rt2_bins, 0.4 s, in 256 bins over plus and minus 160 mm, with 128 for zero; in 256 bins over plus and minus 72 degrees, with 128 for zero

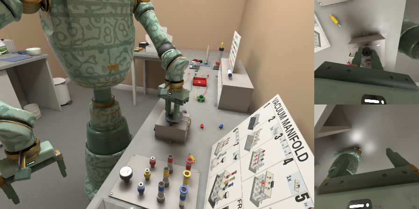R 375 -407 837, 0 0 -100, 0 -100 0, 110. L 466 53 916, 0 1 -100, -99 -11 0, 25. Base. Camera 831 -400 1282, -62 62 -48, 70 71 2

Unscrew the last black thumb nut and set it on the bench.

0 128 128 128 128 128 128 0 128 128 128 128 128 220 211 128 128 128
